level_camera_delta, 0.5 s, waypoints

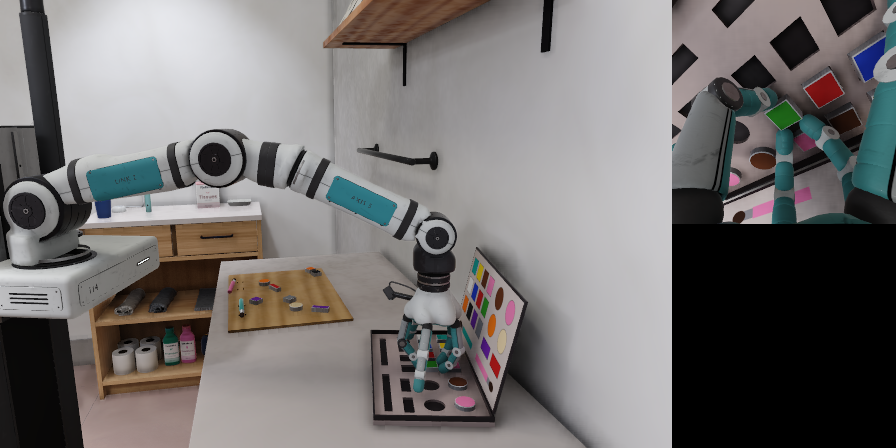R 175 449 867, 0 100 0, 100 0 -7, 31, tips 0 -24 146, 105 -34 136, 14 19 146, -13 19 146, -104 -34 136. Base. Camera 474, 0 20 98, 100 2 0

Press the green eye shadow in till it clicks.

R500484500500500500483t500510499i505499496m494492499r505492499l494498494 B500500500
